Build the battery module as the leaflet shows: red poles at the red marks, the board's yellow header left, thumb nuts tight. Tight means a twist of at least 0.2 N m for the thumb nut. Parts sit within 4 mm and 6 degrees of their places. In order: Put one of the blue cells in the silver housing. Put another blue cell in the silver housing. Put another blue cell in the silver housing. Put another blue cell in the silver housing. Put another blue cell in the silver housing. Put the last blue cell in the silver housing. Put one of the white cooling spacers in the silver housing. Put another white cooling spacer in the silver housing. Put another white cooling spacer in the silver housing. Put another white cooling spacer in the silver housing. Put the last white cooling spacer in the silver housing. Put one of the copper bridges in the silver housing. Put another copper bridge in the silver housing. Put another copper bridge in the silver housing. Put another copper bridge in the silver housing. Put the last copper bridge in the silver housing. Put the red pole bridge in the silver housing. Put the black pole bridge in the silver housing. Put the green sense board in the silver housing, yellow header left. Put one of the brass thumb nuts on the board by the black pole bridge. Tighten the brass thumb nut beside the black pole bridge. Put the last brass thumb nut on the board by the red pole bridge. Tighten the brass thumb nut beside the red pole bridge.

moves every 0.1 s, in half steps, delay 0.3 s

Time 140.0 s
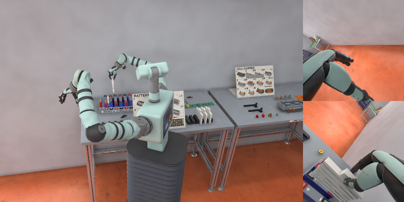C532 R428752742500600500402500482003t514529604i514551605m505538552e519721726 L401694549499600500595501470081t513510603i518411604m503410605e447692485

R503516497
R501540496
R499554496500498500500
R499560496
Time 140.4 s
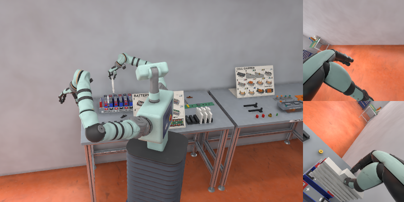C532 R428753742500600500402500482003t514529604i514551605m505538552e519722726 L400694549499600500595500470081t513510603i518411604m503410605e447692485

R499554496
R501540496
R501518496
R503502497
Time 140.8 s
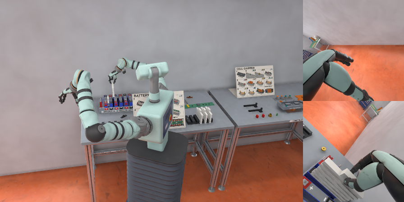C532 R428766742500600500402500481003t514529604i514551605m505538552e520727726 L400694549499600500595500470081t513510603i518411604m503410605e447692485

hold
hold
hold
hold
